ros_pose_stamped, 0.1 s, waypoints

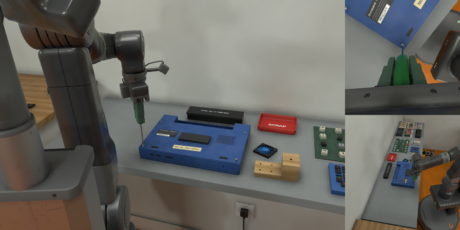R 386 -63 969, 0 0 -100, -94 -33 0, 24. Base. Camera -486 -192 1438, 88 3 -47, 0 -100 -5
pose: {position: {x: 0.3861, y: -0.0634, z: 0.9689}, orientation: {x: 0.817, y: -0.577, z: 0.001, w: 0.001}}
gripper: {position: 0.0239}
base: {forward: 0.0000, left: 0.0000, turn_left: 0.000}

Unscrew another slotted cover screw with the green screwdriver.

pose: {position: {x: 0.3860, y: -0.0639, z: 0.9688}, orientation: {x: 0.988, y: -0.155, z: 0.001, w: 0.001}}
gripper: {position: 0.0000}
base: {forward: 0.0000, left: 0.0001, turn_left: 0.000}
